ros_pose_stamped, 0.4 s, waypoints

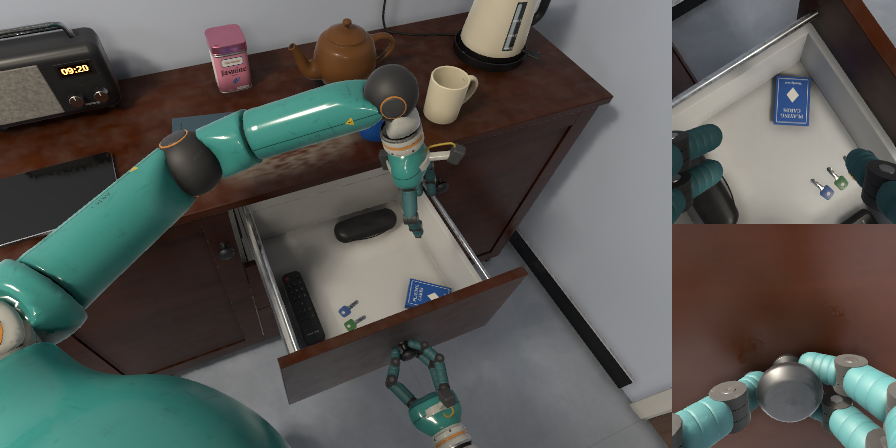R 410 -179 84, 71 70 -11, 70 -71 0, 13, tips 0 -16 144, 12 16 144, -12 11 147. L 582 -119 285, 5 -35 -93, -99 -15 1, 73, tips 0 46 145, 12 -44 147, -12 -45 146. Camera 111 -139 862, 54 20 -82, 39 -92 4
right_pose: {position: {x: 0.4103, y: -0.1794, z: 0.0838}, orientation: {x: -0.688, y: -0.283, z: -0.618, w: 0.254}}
right_gripper: {position: 0.0128}
right_thumb: {thumb_x: 0.0000, thumb_y: -0.0162, thumb_z: 0.1438}
right_index: {index_x: 0.0115, index_y: 0.0165, index_z: 0.1442}
right_middle: {middle_x: -0.0115, middle_y: 0.0111, middle_z: 0.1466}
left_pose: {position: {x: 0.5819, y: -0.1187, z: 0.2848}, orientation: {x: 0.748, y: -0.639, z: 0.136, w: 0.120}}
left_gripper: {position: 0.0731}
left_thumb: {thumb_x: 0.0000, thumb_y: 0.0457, thumb_z: 0.1452}
left_index: {index_x: 0.0115, index_y: -0.0444, index_z: 0.1469}
left_middle: {middle_x: -0.0115, middle_y: -0.0447, middle_z: 0.1464}

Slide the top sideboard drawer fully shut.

right_pose: {position: {x: 0.4113, y: -0.1769, z: 0.0838}, orientation: {x: -0.691, y: -0.284, z: -0.615, w: 0.253}}
right_gripper: {position: 0.0000}
right_thumb: {thumb_x: 0.0000, thumb_y: -0.0010, thumb_z: 0.1369}
right_index: {index_x: 0.0115, index_y: 0.0093, index_z: 0.1423}
right_middle: {middle_x: -0.0115, middle_y: -0.0050, middle_z: 0.1396}
left_pose: {position: {x: 0.5811, y: -0.1170, z: 0.2888}, orientation: {x: 0.750, y: -0.635, z: 0.137, w: 0.124}}
left_gripper: {position: 0.0739}
left_thumb: {thumb_x: 0.0000, thumb_y: 0.0459, thumb_z: 0.1452}
left_index: {index_x: 0.0115, index_y: -0.0446, index_z: 0.1469}
left_middle: {middle_x: -0.0115, middle_y: -0.0450, middle_z: 0.1464}
